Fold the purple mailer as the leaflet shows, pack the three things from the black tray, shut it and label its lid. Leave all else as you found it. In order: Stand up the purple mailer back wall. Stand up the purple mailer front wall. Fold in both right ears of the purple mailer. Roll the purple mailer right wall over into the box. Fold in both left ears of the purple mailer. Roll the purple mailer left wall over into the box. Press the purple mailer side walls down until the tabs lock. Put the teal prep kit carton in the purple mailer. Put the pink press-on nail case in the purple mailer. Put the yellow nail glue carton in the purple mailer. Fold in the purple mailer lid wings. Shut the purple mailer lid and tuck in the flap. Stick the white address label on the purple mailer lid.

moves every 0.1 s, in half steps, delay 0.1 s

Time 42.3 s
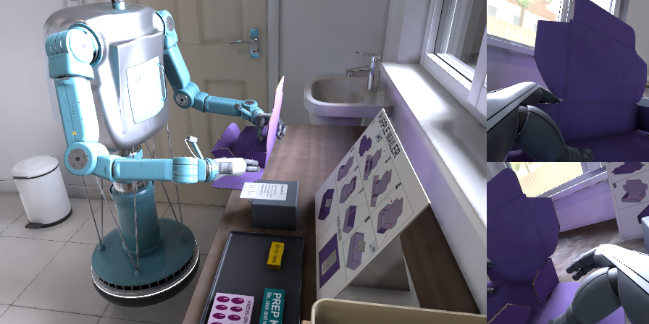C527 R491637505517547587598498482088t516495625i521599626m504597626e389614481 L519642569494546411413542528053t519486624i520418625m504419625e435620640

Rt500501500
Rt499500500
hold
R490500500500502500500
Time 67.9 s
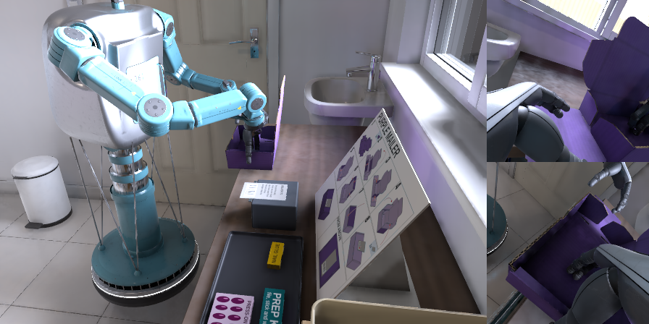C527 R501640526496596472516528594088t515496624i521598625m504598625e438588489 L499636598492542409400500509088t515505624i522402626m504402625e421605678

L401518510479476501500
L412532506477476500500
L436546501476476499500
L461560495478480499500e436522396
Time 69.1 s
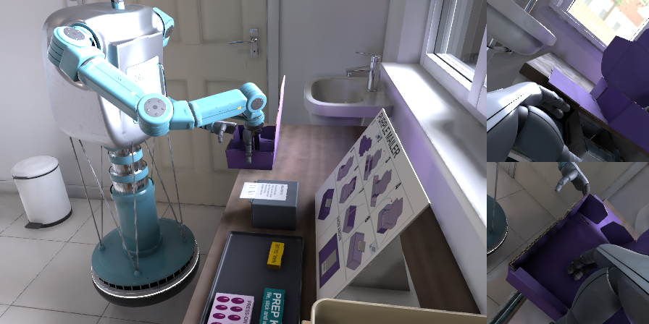C527 R501640526496596472516528594087t515496624i521598625m504598625e438588489 L484654597518517403402500482088t515505624i522402626m504402625e390615650

L512488497
L522470494
L519450495504502495500
L508438496509506492500
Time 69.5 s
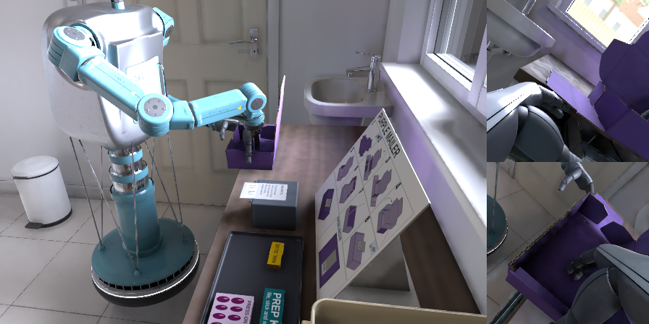C527 R501640526496596472516528595087t515496624i521598625m504598625e438588489 L487650596518518403402500482088t515505624i521402626m504402625e391614652

L504442495513512483500
L503450490517516475500
L507460485516516469500i500499499e516500515
L510468480516514469500e519506505
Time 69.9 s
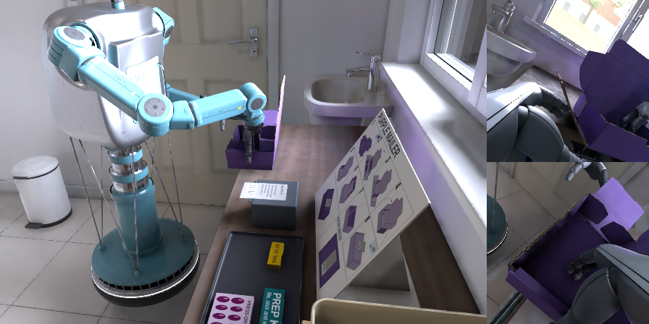C527 R501640526496596472516528595087t515496624i521598625m504598625e438588489 L487638594513526404402516491087t515505624i521402626m504402625e392612660

L518474476516512469500i501500499
L523478470516510472500
Rm498513499 L526480462515502484500
L526482459512494494500i501499500
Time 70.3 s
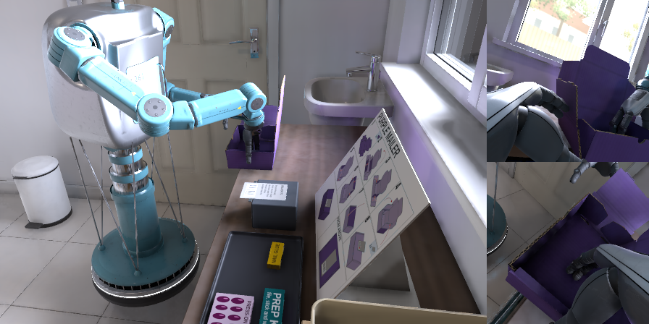C527 R501640527496596472516528595087t515496624i521598625m504598625e438588489 L491633589512534407407536502087t515504624i521403625m504402625e397614660

L525486461508490499500i501500501
L517492475
Li501501501
hold
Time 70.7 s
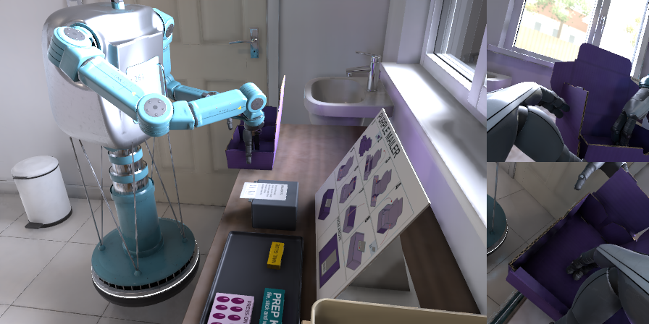C527 R501640526496596472516528594087t515496624i521598625m504598625e438588489 L495631582517539409407537499087t515504624i521402625m504402625e405613664

R503502500500500500500
Rm499513500
hold
Rm500505500
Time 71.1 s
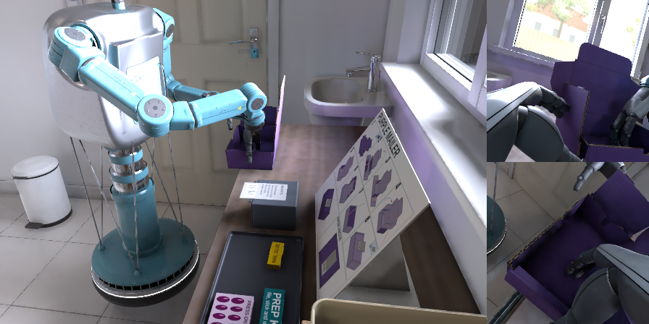C527 R502640526496596473516527595091t515496624i521598625m503605625e438588489 L495631583517539409407537499087t515504624i522402626m504402625e405613664

Rm500503499
Rm500502499
R496512499496500502500m500501500 Li499500500
R493522500492500504500m500499500
R491524498491500506500m500498500 Li499500499
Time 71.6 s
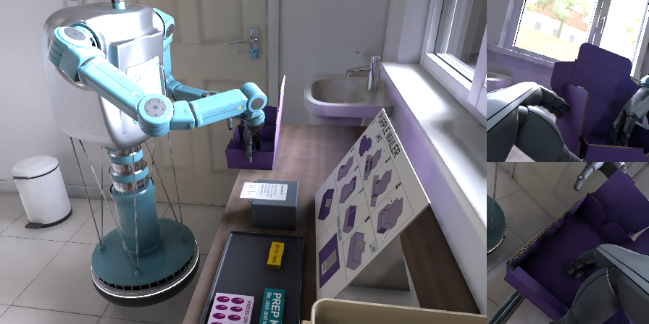C527 R502640527496596472517528595090t515496624i521598625m503604625e438588489 L495631583517539409407537499087t515504624i522402626m504402625e405613664

Rm501498501
Rm502499502
Rm503498502
Rm503497503 L501500498i501502501
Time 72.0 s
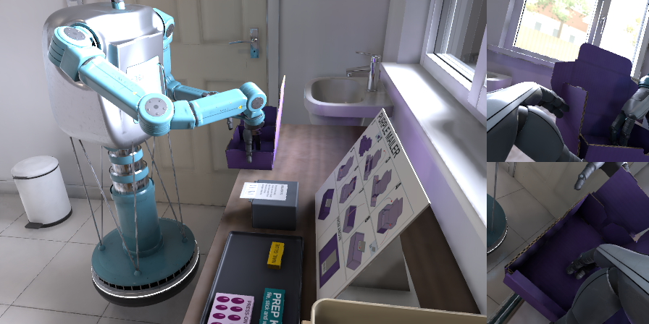C527 R501640527496596471517529594089t515496624i521597625m502601624e438588490 L495631583517539409407537499087t515504624i521402625m504402625e405613664

Ri499501501 L507498488503498500500
Rm503496503 L515490471504496498500e590470566
L513494477504496501500i501500500
Ri500499500m504495503 L506506495i500499500
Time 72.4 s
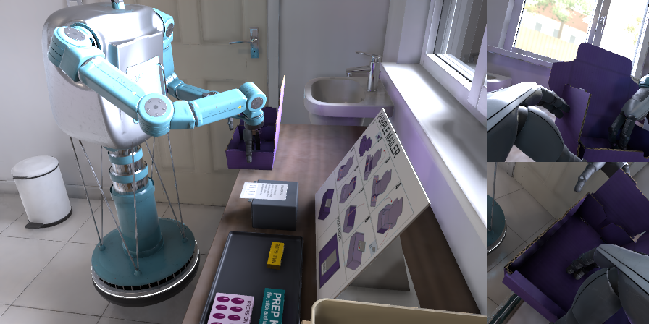C527 R501640527496596472517528594089t515496624i521599626m503601625e438588490 L496629580518539410408538498087t515504624i521404626m504402625e413611670

Li500499500
Rm503495502
Rm503495502
Rt500501501
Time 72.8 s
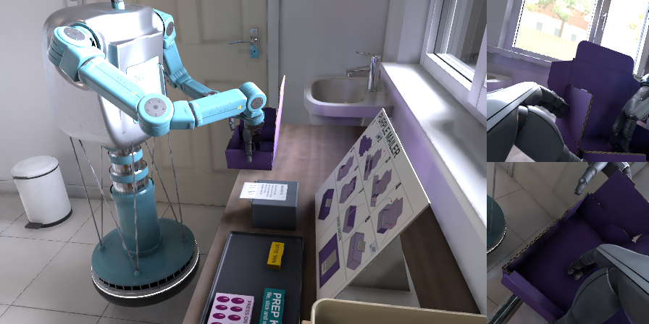C527 R501640527496596472517528594088t515495624i521597626m505598626e438588490 L497630579519541411407537497087t515504624i521402625m504402625e420608675

R493524490
L501502498e492502494
R493526490e499494512 Le477506480
Rt500504501m500498500e498486516 Le459508461
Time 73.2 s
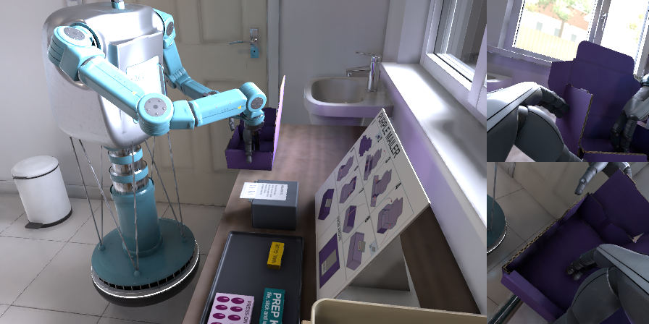C527 R501640527496596472517528594089t515493624i521597626m505598626e438588490 L497630579519541411407537497087t515504624i521402625m504402625e419608674

R492526491t500509502i500497501m499498500e497480520 Le445510440
Rt500513502i500494501m499496500e496474525 L501504498e442506428
Re495470529 Le453496429
Re496466532 Le466484439
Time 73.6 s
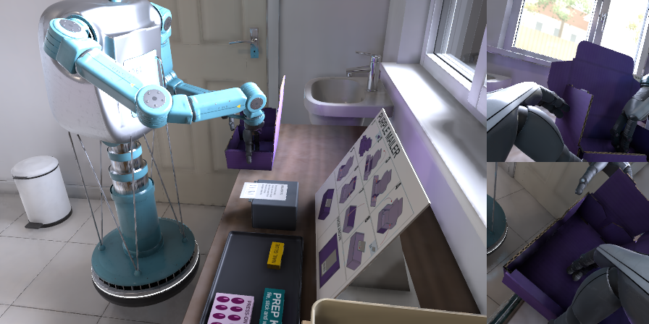C527 R501640527495596472517529594085t515498625i520599626m504595625e437583493 L497630579519541411407537497087t515504624i521402625m504402625e409610663

Rt500506501i501493501m500501500e496464535 Le477478447
Rt500503501i501495501e498462539 Li499500500e485474453
Rt500501500i501496501m500502500e498460542 Le490472460
Rt500501500i501497501m500502500e502460544 L503502500e496472466
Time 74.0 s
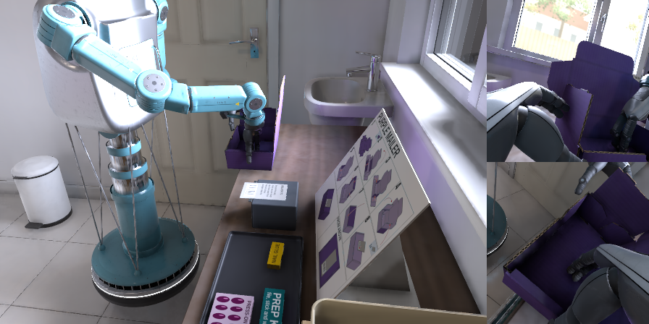C527 R501640527495596472516529594085t515497625i520599625m504595625e437574499 L497630579519541411407537497088t515504624i521402625m504402625e403606651

R494524495e503464542 Le498474473
Rt500501500e504468541 L503500500e500478480
Ri501499500e505474536 Li501501500e501482488
R493522492t500501500e503482530
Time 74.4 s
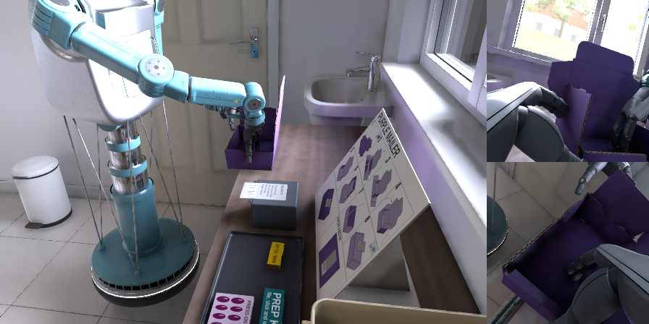C527 R501640527495596472516528594086t515496624i520598626m504596625e437566506 L497630579519541411407537497088t515504624i520402625m504402625e402600645

Rt500501500m500502500e501494518
Ri501500500
Rt499500500 L501500498
hold
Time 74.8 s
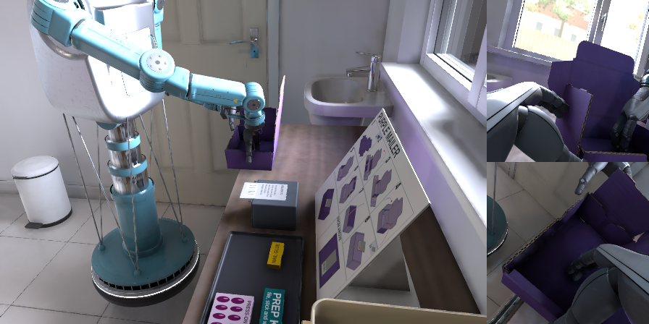C527 R501640527495596472516528595087t516496624i520598625m504596625e438563508 L497630579519541411407537497087t515504624i521402625m504402625e402599644

hold
R489530489489500501500
R487536485488500503500 Li501501501
R487538485486502505500
R487538485
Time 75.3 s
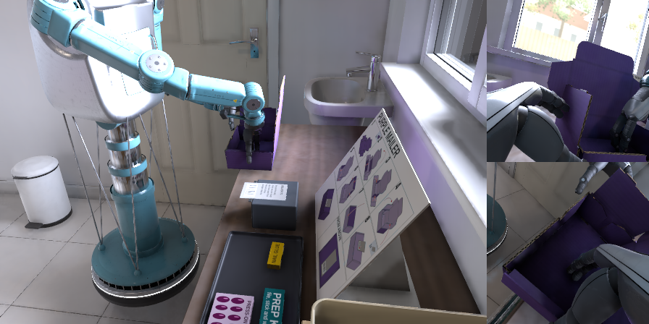C527 R501640527496596472516528594088t515495624i521599625m504596625e438563508 L496630579519541411407537497088t515504624i521402625m504402625e402599644

Li500501500
Li500501500
L505502496501500498500i500500499
R487536485485500503500 L516502489505502496500i500501500
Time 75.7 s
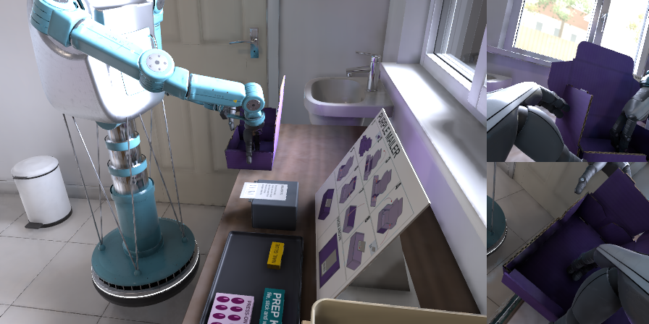C527 R501640527495596472517528595088t515495624i521599625m505596625e438563508 L496630579519541411407537497087t515504624i521402626m504402625e402599644

L527500481509504494500
L524498475518512493500e545496530
Rt500502500i500498500m499500500 L511498476525516494500e553490559
L507500480526514495500
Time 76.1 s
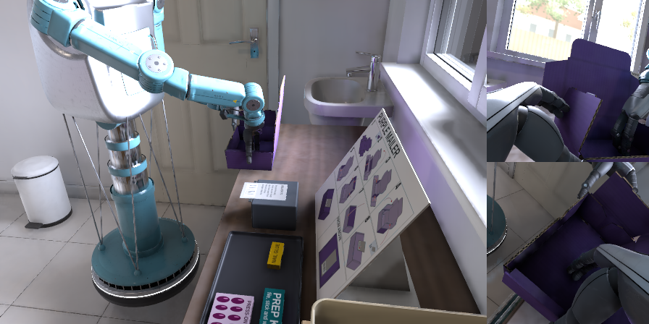C527 R501640527496596472516528595088t515495624i521599625m505597625e438563508 L500630576517546413409540503089t515507624i521403626m504402625e407599645

L505504481524508498500t500496501m500499500e551482562
R488536486i501498501 L502504481524506498500t499495501e548480552
L500500477525508497500t499494501
L501502476530508497500t499494501i500499499m501500501
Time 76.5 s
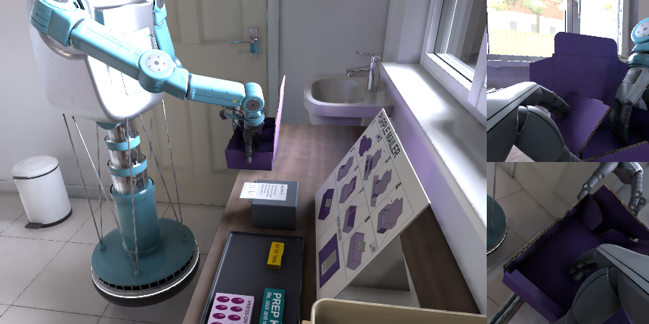C527 R501640527496596472516528594086t515496624i520599624m504596625e438563508 L500630574514561422410541516091t516508624i521403626m503402624e417595658

L501508478534506501500t499493501
L503512482538504504500t500492502i500499500m502503502
L505512484539504505500e499510452
L505512486538504506500t499492501m501505501e516504469
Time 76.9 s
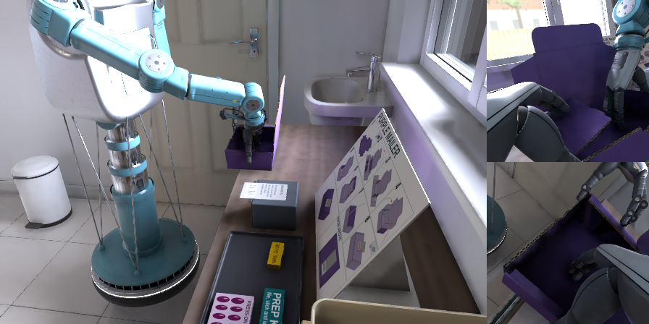C527 R501640527496596472517528595087t515496624i520599624m504596625e438563508 L499631572512577438412537529092t515507624i521402625m504399625e412599647

L504512488537504508500e527502478
L506512489538504509500t499493501m500505501e536502482
L506512492530504507500m499506501e533500490
L505510496515502507500
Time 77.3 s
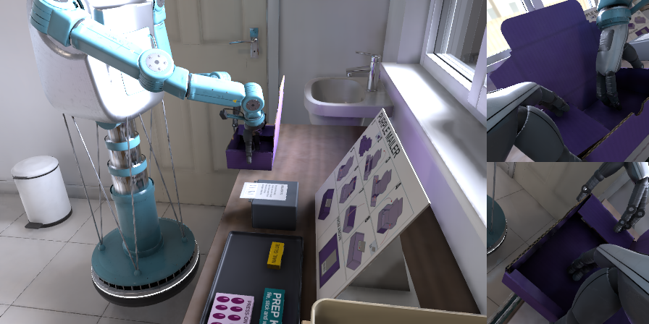C527 R501640527496596472517528595087t515496624i520599624m504596625e438563508 L499632570508591460412525540089t515504624i521402625m506400625e416599641

Lt499495501
Lm499505500
hold
L498508503503506502500t499497500m499506500
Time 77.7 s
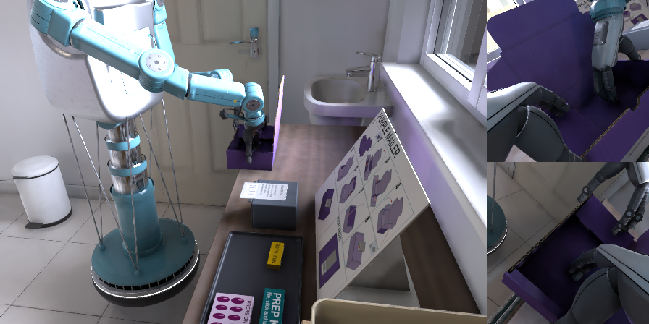C527 R501640527496596472517528595087t515496624i520599624m504596625e438563508 L500633570506594465412521542087t515503625i521402625m505401626e419599641

L490510510509514502500m498505500
L486510515513522500500
L485508516514530498500t499500500
L489508517514536498500t500502500
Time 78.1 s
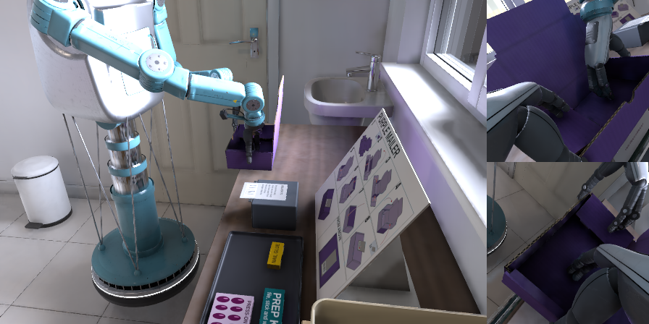C527 R501640527496596472516528595087t515496624i520599624m504596625e438563508 L498633571505595469416520551084t515500625i521402625m504401625e421598645

L492508517514536498500t500503500i500501500m499507500
L500510513515534497500
R487536485 L510510510516534495500m500506501
L521508506518530493500t501499500i500502500m501502501
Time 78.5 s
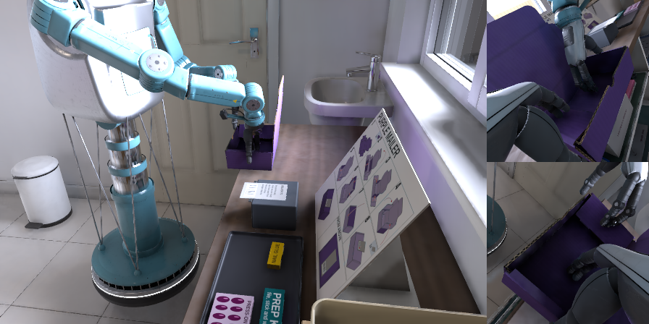C527 R501640527496596472516528595087t515496624i520599624m504596625e438563508 L496633575502597478433518572086t514503625i521403625m503402625e429595654

L528508499518524493500t501491501i500506501m501503500
L528508493512516494500t501481501i500512501m500505500
L519508495508510496500t501470499i499519500m499511499
L512506494504504498500i499516500m499511500
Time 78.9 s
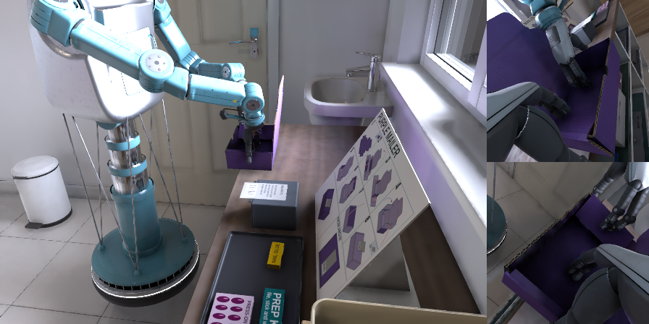C527 R501640527496596472517528595087t515496624i520599624m504596625e438563508 L500634575505599488448513584073t515495626i521409626m505406625e439591655

L509506494503502500500t502475494i500518497m499515499
L509506492502506497500t500510499i501498499m499511500
L510506490504508498500t500508499i501498499m499505500
L512506491507516498500t500509500m500512500
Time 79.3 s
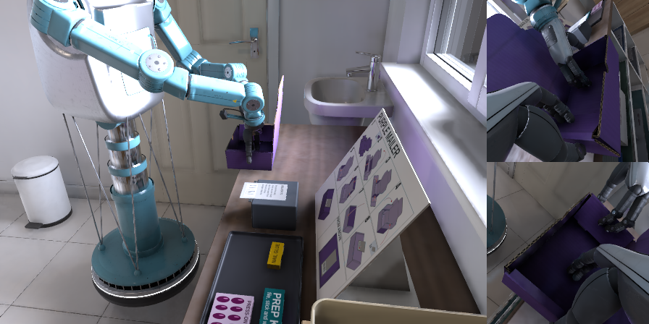C527 R501640527496596472517528595087t515496624i520599625m504596625e438563508 L502634574508599489452513587040t515477624i521428625m504416625e441591654

L513512493511526499500t501500500i500502500m500502501
L512514494514534498500t501493500i500505500m500501500
L511514496512536497500t501492500m500497500
L510512497510536497500
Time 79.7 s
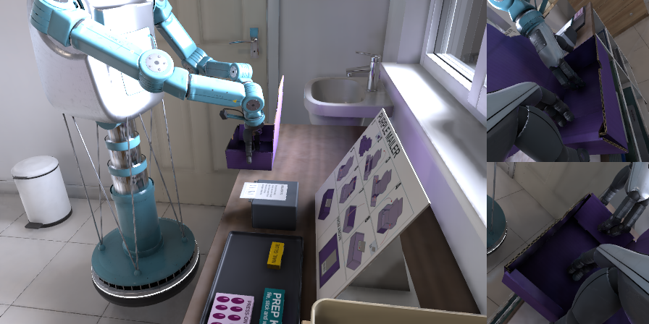C527 R501640527496596472517528595087t515496624i520599624m504596625e438563508 L504635572509599495468508594045t515482624i521425625m504421625e448588652

L508512499508538499500
L510512500507538500500t500495499i500503500m500502500
L510514503505536504500i500504500m500503500
L510516503500532510500t500496499
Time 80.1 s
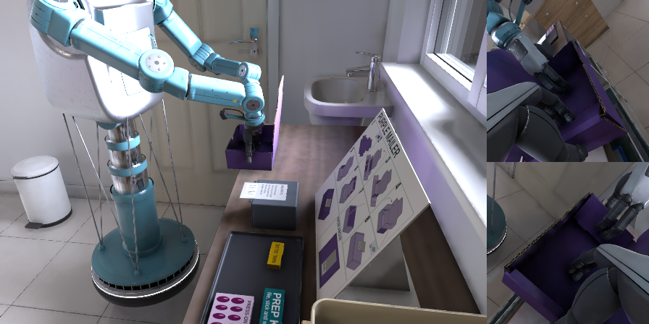C527 R501640527496596472517528595087t515496624i520599624m504596625e438563508 L505637572510600498495502600039t516477624i521427625m504420625e455584649

L513520503494532518500t500497500i500504500m500502500
L512516504493524515500t500497500m500502500
L509506504495510506500
L505502506t500497500i500504500m500502500
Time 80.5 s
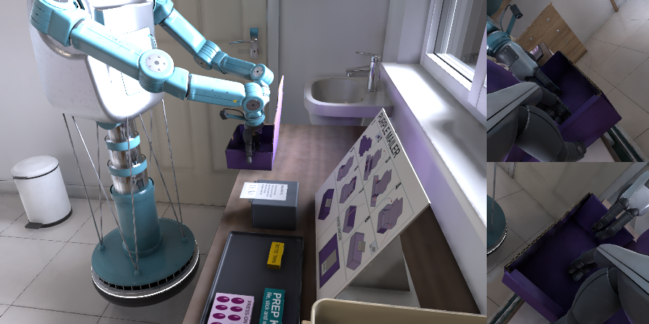C527 R501640527496596472516528595087t515496624i520599624m504596625e438563508 L507640573500600494517506598032t516473623i521430625m504423625e461581643

L505502506m500502500
L505502506i499506499m500502500
L505500506t499498500i499507499m500502500
Lm500502500
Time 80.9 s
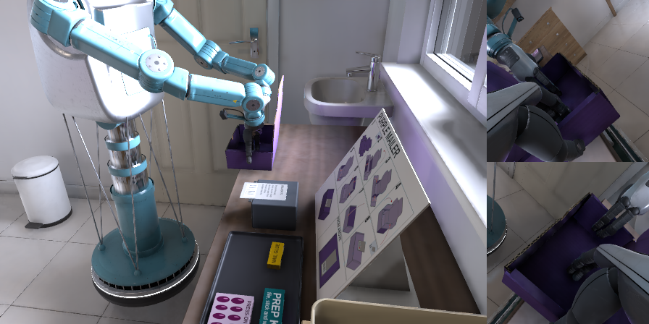C527 R501640527496596472517528595087t515496624i520599624m504596625e438563508 L507639574499600493518507598029t516471623i521429626m504425625e461580644

L505502504t500498500m500502500
Lt500497499i500508498m500502500
Lt500496499i500509498m500503500
Lt500495499i500509498
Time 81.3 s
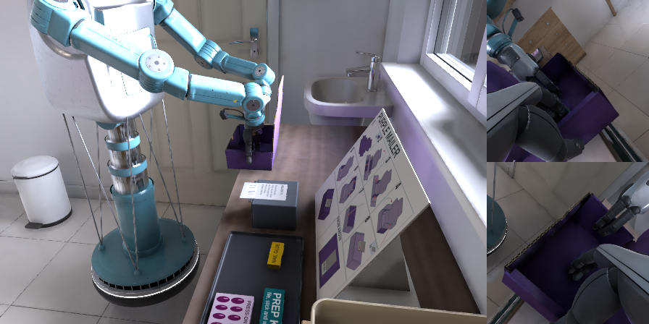C527 R501640527496596472516528595087t515496624i520599624m504596625e438563508 L507639574499600493518507598025t516468623i521430626m504427625e461580644

Lt500495499i500509498m500502499
Lt500494499i500509498m500502500
R503502500500500500500 L503502500t501494498i499510497m500503499
Lt501493498i499511498
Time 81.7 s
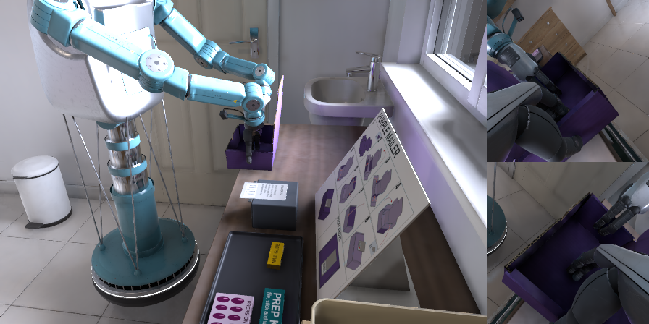C527 R501640527496596472516528595087t515496624i520599624m504596625e438563508 L507639574499600493518507598018t516465623i521433625m504430624e461580644

Rm500501501 Lt501492497i499512497m500503499
Lt501490497
Lt501488497i500512497m500502500
Lt502487496i500513496m500502500
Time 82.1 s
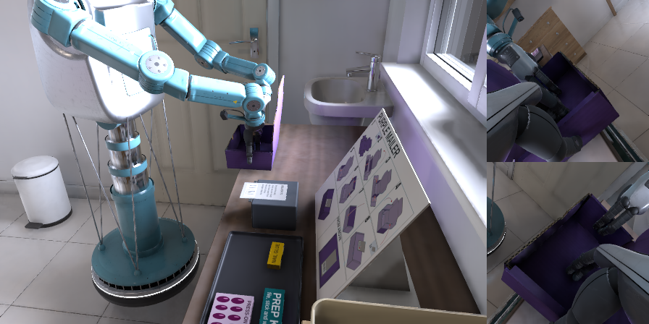C527 R502640527496596473517527595085t515497624i521597625m504597625e437564507 L508639575499600493517507598017t515465623i521435625m504433624e461580644

R496510495493500502500m500501500 Lt502486495i499514496m500503500
R493516492490500503500 Lt502484494i499515495m500503499
R492518491t500502500i500499500m500498500 Lt502483494m500504499
Lt502482494i499516495
